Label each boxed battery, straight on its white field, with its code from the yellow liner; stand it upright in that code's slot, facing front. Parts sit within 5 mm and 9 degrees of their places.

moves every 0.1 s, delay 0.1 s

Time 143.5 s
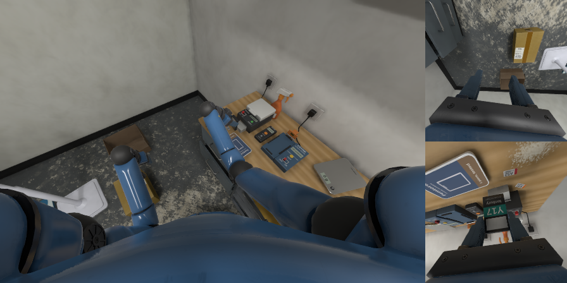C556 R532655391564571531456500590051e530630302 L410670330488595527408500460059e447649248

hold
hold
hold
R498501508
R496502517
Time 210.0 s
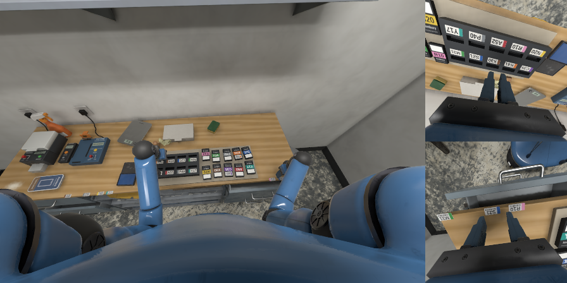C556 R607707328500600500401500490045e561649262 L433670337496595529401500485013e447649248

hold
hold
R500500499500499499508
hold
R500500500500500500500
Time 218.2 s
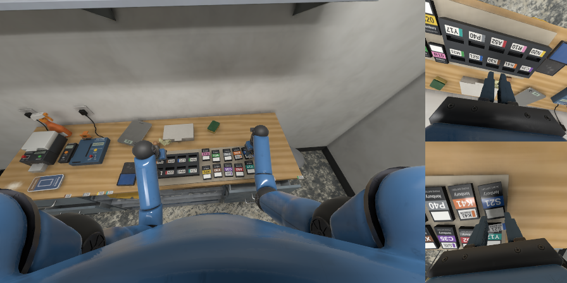C556 R561700362500600500597500526037e557644282 L433670337496595529401500485013e447649248

R495513513500501500500
R497512509
R499509503
R500505500
R500502500
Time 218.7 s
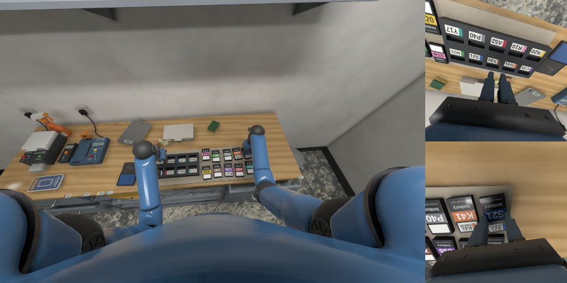C556 R560706366500600500597500525037e556643286 L433670336496596529401500485013e447649248

hold
hold
R500500499500500500510
R500500499500500500508
hold
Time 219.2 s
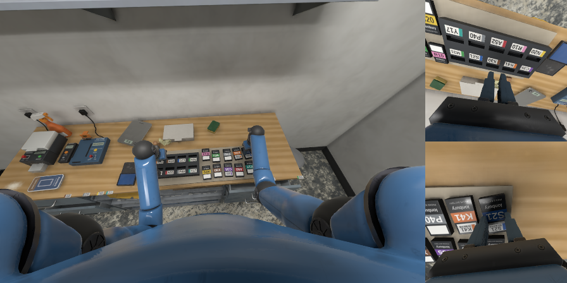C556 R560707366500600500597500525037e556643286 L433670337496595529401500485013e447649248

hold
hold
hold
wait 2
R500498500
R500496499500500500468
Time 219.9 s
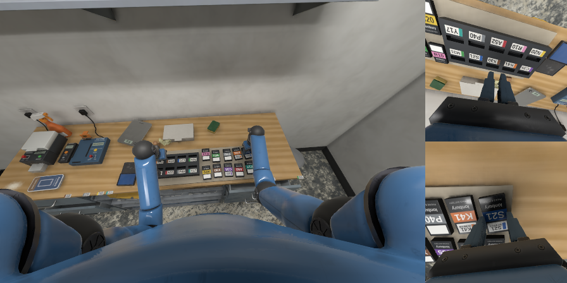C556 R560707366500600500597500525045e556643286 L433670337496595529401500485013e447649248

R501496494
R503498489
R503499489
R502499491
R501500495
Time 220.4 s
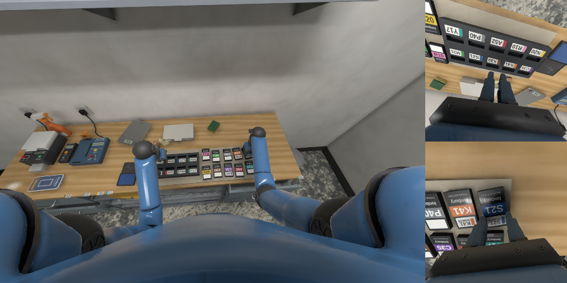C556 R561705363500600500597500525034e557644283 L433670337496595529401500485013e447649248

hold
R500500500
hold
hold
R500501500
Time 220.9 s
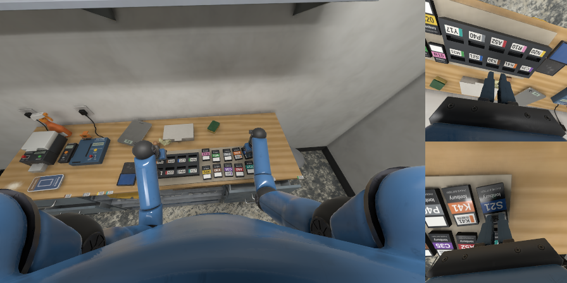C556 R561705361500600500597500525013e557645281 L433670337496595529401500485013e447649248

R500503500
R500505500
R500505500
R500503500
R500504500
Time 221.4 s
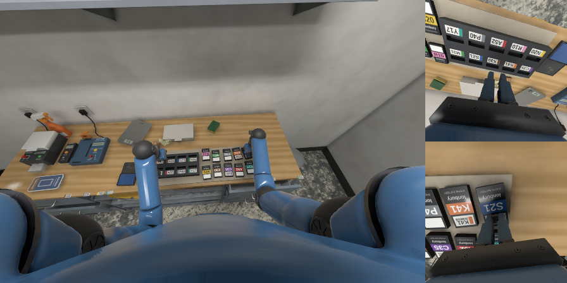C556 R561707362500600500597500525013e557645282 L433670337496595529401500485013e447649249

hold
hold
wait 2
R500501500
R500498500
R500493500
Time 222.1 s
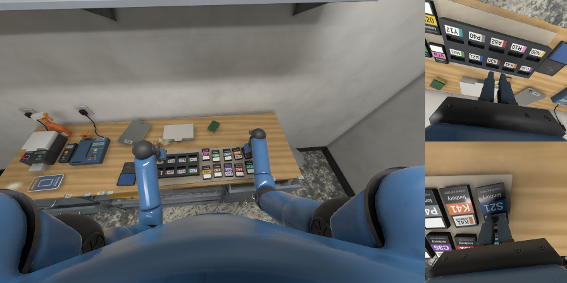C556 R561707362500600500597500525013e557644282 L433670337496595529401500485013e447649249

R500487500
R500483499
R500482499
R500489500
hold
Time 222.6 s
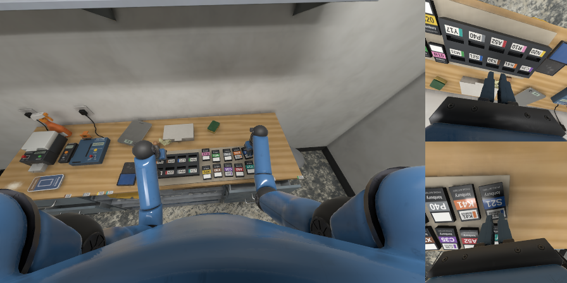C556 R561699361500600500597500525013e557645282 L433670337496595529401500485013e447649249

hold
hold
R505500498500494500534
R511501495500487500500
R521502491500478500500
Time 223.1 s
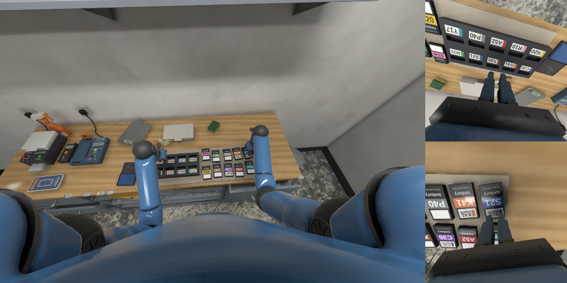C556 R562699361500600500596500529013e557645281 L433670337496596529401500485013e447649248

R529502488500468500500
R534503486500462500500
R536504485500460500500
R537504484500459500500
R537503485500458500500
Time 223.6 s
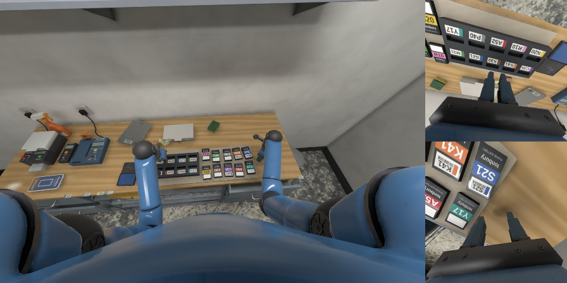C556 R580701354500600500557500582047e560646277 L433670337496595529401500485013e447649248

R537503485500458500500
R536503485500459500500
R536503485500459499500
R537504485500458499500
R537504484500458500500
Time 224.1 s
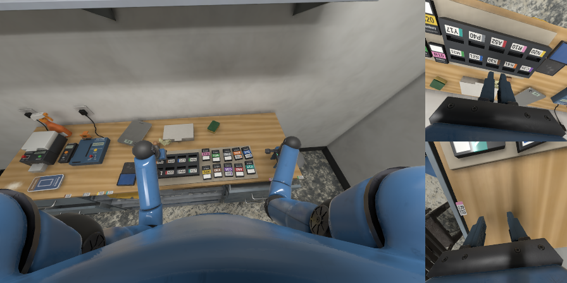C556 R600703346500600500481500598047e565646274 L433670337496595529401500485013e447649248

R537503485500459500500
R537503485500459499500
R537503485500458499500
R536503485500458499500
R536503485500459499500
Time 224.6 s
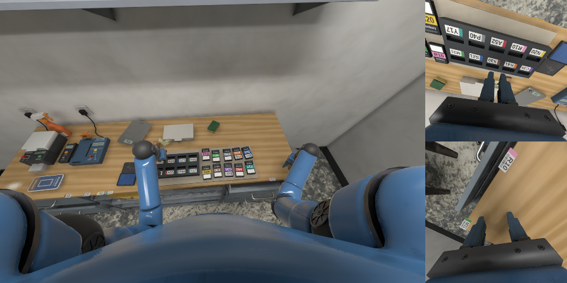C556 R621705337500600500417500555047e571645274 L433670337496595529401500485013e447649248

R535503486500460500500
R531502487500464500500
R523501491500473499500
R515501494500483499500
R507500497500492500500
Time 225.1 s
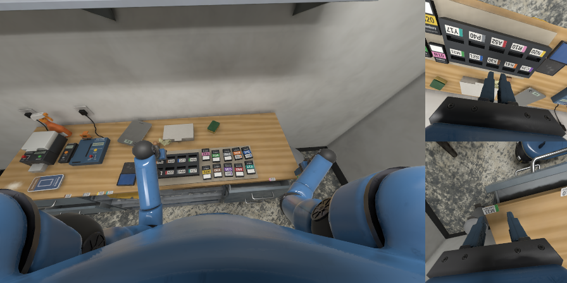C556 R637707331500600500400500495047e579643276 L433670337496595529401500485013e447649248

hold
hold
hold
hold
R501501495
R501503490
